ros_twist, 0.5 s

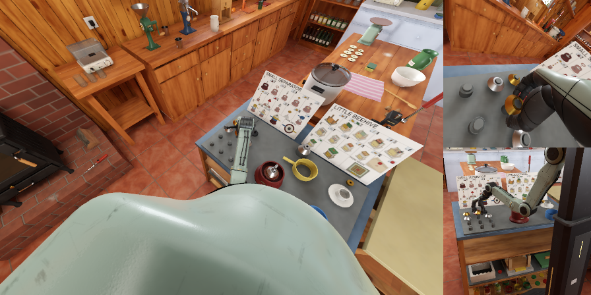R 665 232 73, 1 0 -100, 93 37 1, 51, tips 20 21 149, 30 91 150, 8 90 150, -13 48 73. Base. Camera 90 35 852, 45 26 -85, 50 -87 0

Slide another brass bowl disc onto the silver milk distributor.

twist: {linear: {x: -0.078, y: -0.127, z: 0.165}, angular: {x: -0.01, y: 0.01, z: -0.23}}
gripper: {position: 0.036}
thumb: {thumb_x: 0.000, thumb_y: 0.000, thumb_z: 0.000}
index: {index_x: 0.000, index_y: 0.000, index_z: 0.000}
middle: {middle_x: 0.000, middle_y: 0.000, middle_z: 0.000}
ring: {ring_x: 0.000, ring_y: 0.004, ring_z: -0.008}
cmd_vel: {linear: {x: 0.000, y: 0.000}, angular: {z: 0.000}}
